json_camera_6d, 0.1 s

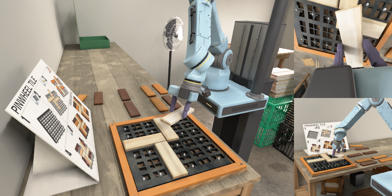R 130 57 660, -22 95 21, -69 -31 65, 45. Base. Camera 1304, 0 -90 -44
{"arm": {"position": [0.130, 0.057, 0.660], "rotation": [-0.684, 0.002, -0.729, -0.695, -0.305, 0.651], "gripper": 0.045}, "base": [0.000, 0.000, 0.000]}

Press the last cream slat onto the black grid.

{"arm": {"position": [0.148, 0.084, 0.624], "rotation": [-0.808, -0.069, -0.585, -0.525, -0.363, 0.769], "gripper": 0.036}, "base": [0.000, 0.000, 0.000]}
